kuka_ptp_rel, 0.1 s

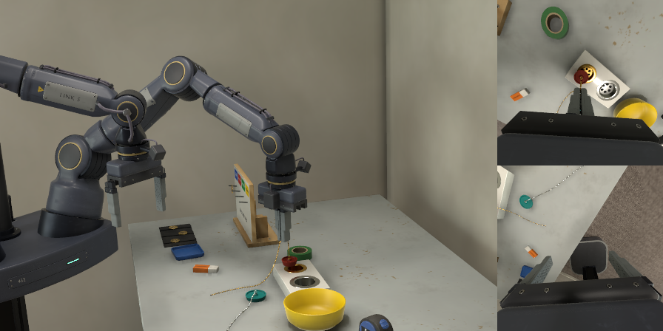R joints -41 42 -2 80 -15 72 46, 441 65 231, 0 0 -100, 0 -100 0, 110. L joints 19 46 10 66 -29 67 -95, 577 368 114, -1 0 -100, 100 -6 -1, 1. Torso joints 517. Camera 1654 -884 736, -66 70 -26, 74 67 -6

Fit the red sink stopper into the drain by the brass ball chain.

L: PTP_REL {A1 -0.12, A2 0.66, A3 0.00, A4 -1.12, A5 0.01, A6 0.42, A7 -0.19}
L: GRIP(0.1)
